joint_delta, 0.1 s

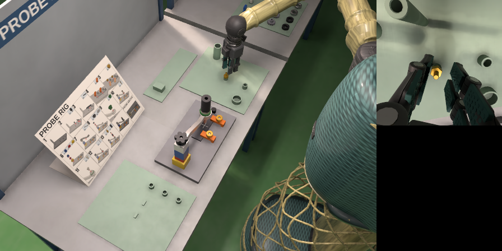R joints 85 79 80 124 81 78 -3, 555 -412 77, 0 1 -100, -75 66 1, 30. Torso joints 752. Base. Camera 401 727 1281, 16 -53 -83, -95 -31 1

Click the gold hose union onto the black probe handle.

R500498499501496500506500 B500500500
